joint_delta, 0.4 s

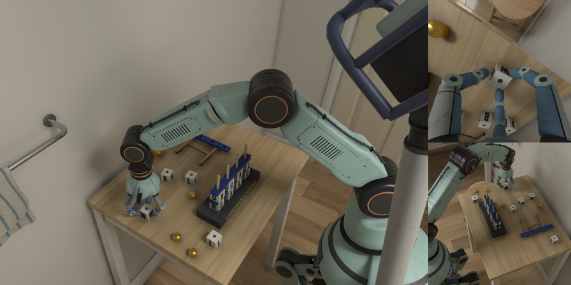R joints -20 36 77 -5 56 28, 539 196 35, 0 0 -100, 99 -10 0, 43, tips 0 -29 146, 25 15 146, -25 15 147. Torso joints 152. Base. Camera 100 727 880, 30 -69 -66, -91 -42 3

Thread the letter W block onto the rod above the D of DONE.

R500501500500498500489t500505500i495497500m505497500
